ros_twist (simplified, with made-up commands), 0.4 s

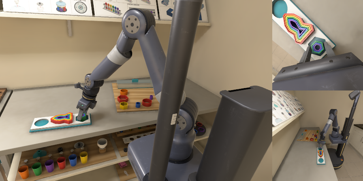R 420 331 37, 20 28 -94, 82 -58 1, 46. Base. Camera -360 388 558, 82 -37 -44, -38 -92 7

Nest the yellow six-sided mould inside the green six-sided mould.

twist: {linear: {x: 0.001, y: -0.011, z: 0.055}, angular: {x: 0.00, y: 0.00, z: 0.00}}
gripper: {position: 0.046}
cmd_vel: {linear: {x: 0.000, y: 0.000}, angular: {z: 0.000}}
